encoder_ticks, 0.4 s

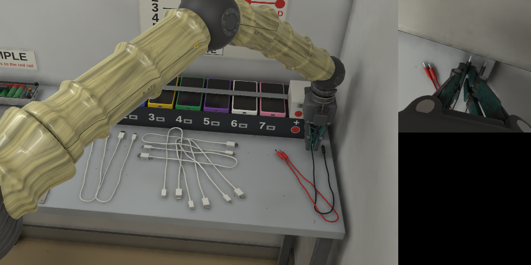R joints 105 17 -19 54 19 -52 -49, 905 -586 45, 1 0 -100, 29 -96 0, 9. Torso joints 724. Base. Camera -232 -666 974, 72 27 -64, 37 -93 3
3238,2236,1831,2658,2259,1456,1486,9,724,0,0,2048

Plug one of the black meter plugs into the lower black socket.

3238,2236,1831,2658,2259,1456,1486,0,724,0,0,2048
